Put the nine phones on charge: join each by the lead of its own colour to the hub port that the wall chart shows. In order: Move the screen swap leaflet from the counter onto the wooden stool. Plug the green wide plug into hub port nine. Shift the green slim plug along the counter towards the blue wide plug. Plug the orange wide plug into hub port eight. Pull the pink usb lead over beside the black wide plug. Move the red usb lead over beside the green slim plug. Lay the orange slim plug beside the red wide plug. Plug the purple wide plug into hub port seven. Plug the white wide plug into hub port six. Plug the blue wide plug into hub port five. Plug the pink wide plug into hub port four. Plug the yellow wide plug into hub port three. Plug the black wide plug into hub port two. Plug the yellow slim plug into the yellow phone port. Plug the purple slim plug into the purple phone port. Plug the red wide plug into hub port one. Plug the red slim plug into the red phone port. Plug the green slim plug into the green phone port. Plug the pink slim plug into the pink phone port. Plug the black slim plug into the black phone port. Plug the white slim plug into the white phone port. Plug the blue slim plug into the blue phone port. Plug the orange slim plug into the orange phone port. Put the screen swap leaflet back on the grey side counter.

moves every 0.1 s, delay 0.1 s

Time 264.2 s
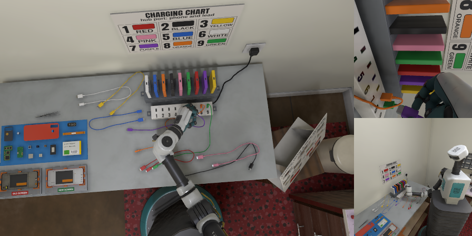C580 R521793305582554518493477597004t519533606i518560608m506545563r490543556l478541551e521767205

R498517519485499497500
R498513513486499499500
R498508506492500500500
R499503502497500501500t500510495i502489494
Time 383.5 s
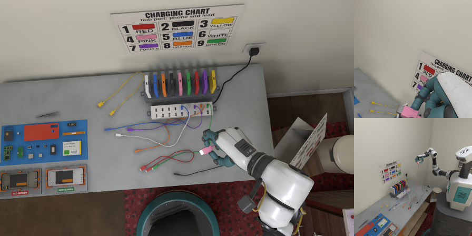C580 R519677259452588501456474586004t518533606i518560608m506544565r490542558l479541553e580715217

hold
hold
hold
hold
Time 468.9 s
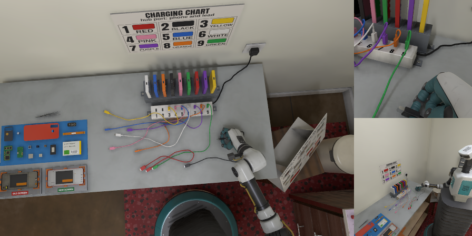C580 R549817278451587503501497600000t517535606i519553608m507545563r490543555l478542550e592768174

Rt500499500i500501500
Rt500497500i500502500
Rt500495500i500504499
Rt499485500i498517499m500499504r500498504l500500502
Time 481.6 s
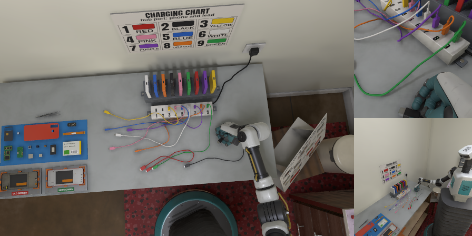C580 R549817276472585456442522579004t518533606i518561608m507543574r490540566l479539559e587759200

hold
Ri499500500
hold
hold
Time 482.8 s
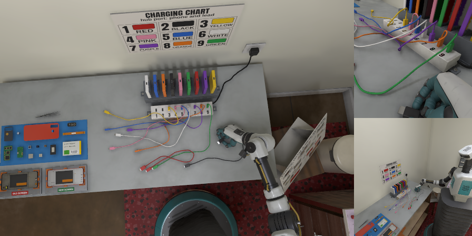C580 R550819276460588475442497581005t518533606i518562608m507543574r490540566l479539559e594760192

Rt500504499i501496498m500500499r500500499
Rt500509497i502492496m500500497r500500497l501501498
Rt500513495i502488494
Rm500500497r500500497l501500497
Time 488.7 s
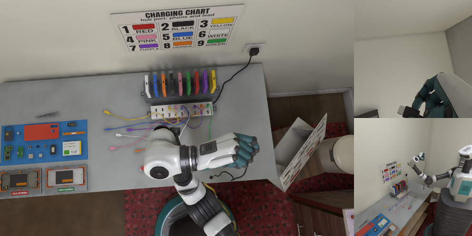C580 R544663252586537465551434556004t518534606i518561608m507545565r490542558l478541553e518722216

B506506506
B513513512
B519520519
B526526525
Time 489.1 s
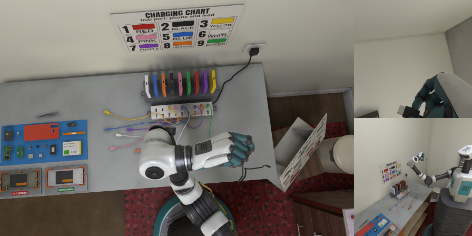C580 R540663253587538467550434557004t518534606i518561608m507545565r490542558l478541553e513722217

B531531530
B535537535
B538541538
B540543541
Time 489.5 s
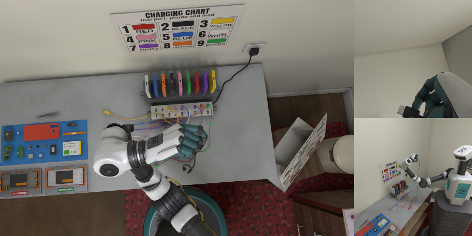C580 R510663260589537475545434561004t518534606i518561608m507545565r490542558l478541553e487722221

B542545542
B543546543
B542545543
B541544542
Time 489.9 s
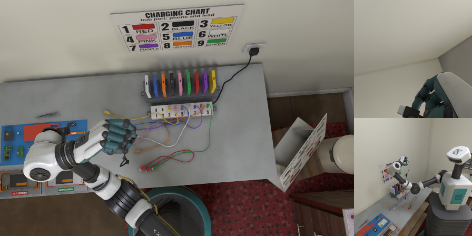C580 R468663264592537486536434566004t518534606i518561608m507545565r490542558l478541553e451722222

B539542539
B535538535
B531532531
B526526526
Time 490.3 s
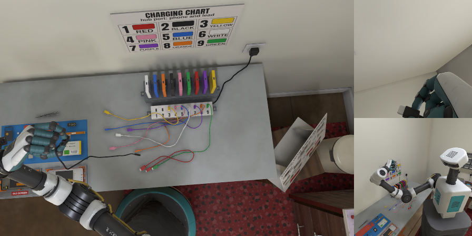C580 R424663262593537498527434570004t518534606i518561608m507545565r490542558l478541553e410722219

B520521520
B514515514
B508508508
hold
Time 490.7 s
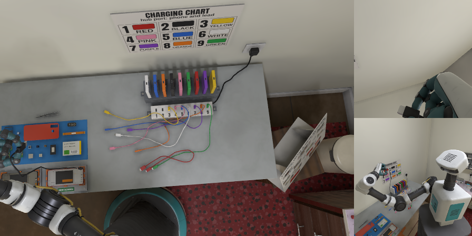C580 R404663259593536504523434571004t518534606i518561608m507545565r490542558l478541553e399722217

hold
hold
hold
hold
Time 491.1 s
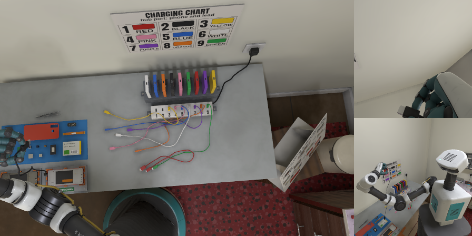C580 R408663260593537504524434572004t518534606i518561608m507545565r490542558l478541553e399723218

hold
hold
hold
hold
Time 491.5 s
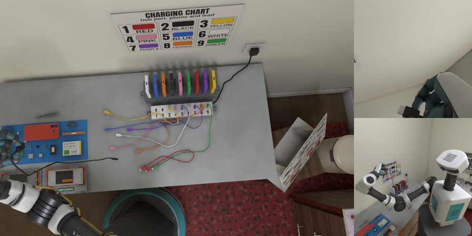C580 R406663260593537504523434572004t518534606i518561608m507545565r490542558l478541553e398722218

hold
hold
hold
hold
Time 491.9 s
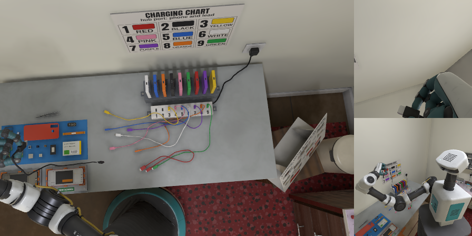C580 R406663260593537504523434572004t518534606i518561608m507545565r490542558l478541553e398722218

hold
hold
hold
hold
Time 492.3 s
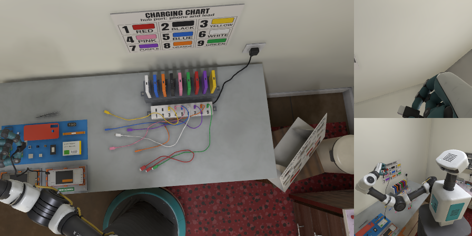C580 R406663260593537504523434572004t518534606i518561608m507545565r490542558l478541553e398722218

hold
hold
hold
hold
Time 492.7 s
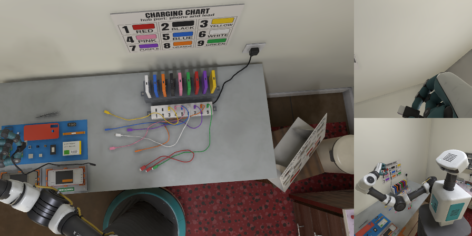C580 R406663260593537504523434572004t518534606i518561608m507545565r490542558l478541553e398722218

hold
hold
hold
hold
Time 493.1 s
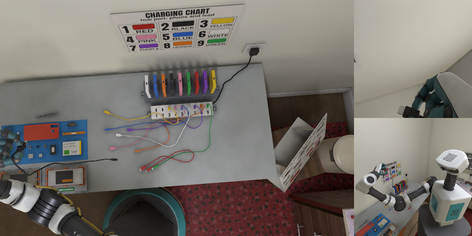C580 R406663260593537504523434572004t518534606i518561608m507545565r490542558l478541553e398722218

hold
hold
hold
hold
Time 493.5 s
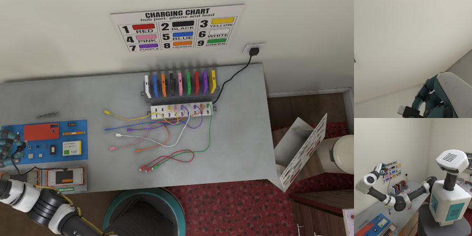C580 R406663260593537504523434572004t518534606i518561608m507545565r490542558l478541553e398722218

hold
hold
hold
hold
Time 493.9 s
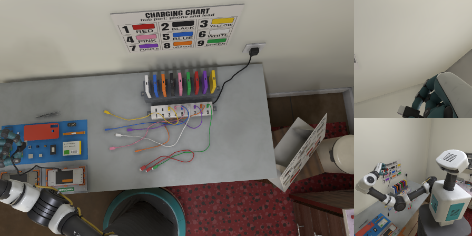C580 R406663260593537504523434572004t518534606i518561608m507545565r490542558l478541553e398722218

hold
hold
hold
hold
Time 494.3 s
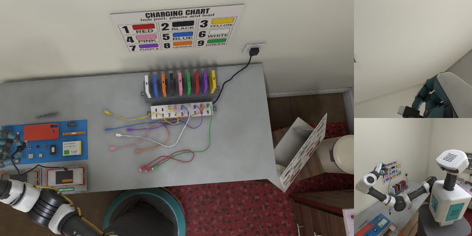C580 R406663260593537504523434572004t518534606i518561608m507545565r490542558l478541553e398722218

hold
hold
R499502511501496501500
R494504523502491501500
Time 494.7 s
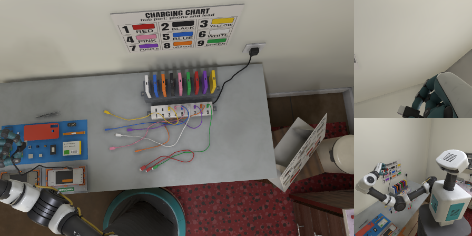C580 R406663260593537504523434572004t518534606i518561608m507545565r490542558l478541553e398722218

R489505537504486502500
R486507547505483502500
R484509554505480503500t501504498m500500501
R483511557505479504500l501500500
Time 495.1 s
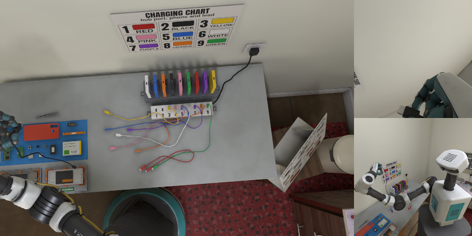C580 R400665278589538525510430571004t518534606i518561608m507545565r490542558l478541553e400722221

R482514558505478504500t501505498i501495498m500500499r500501499l501501499
R483517558506478504500t501506497i501495497m500500498r500501498
R484520558506478504500i501494497
R485522557505478504500t500507497l500500499
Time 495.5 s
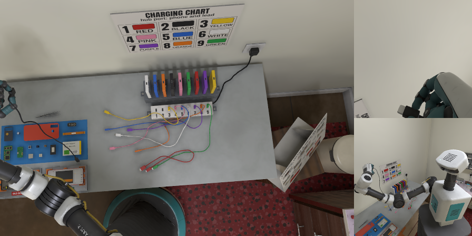C580 R393670300577540550494426567004t519534606i518561608m507545564r490543557l479542552e404724226

R485523556505478504500t500507497m500500499
R486524556505478504500
R491527550503481503500
R499532540501485502500
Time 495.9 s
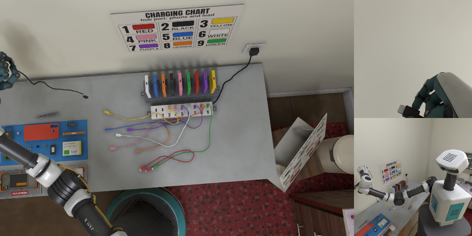C580 R385679325556539573479421557004t519534606i518561608m507545563r490543556l478542551e412728233

R515542522499494500500
R530551506496502497500
R537554497494505496500t500506497
R539555495493506496500t500504498i501497498
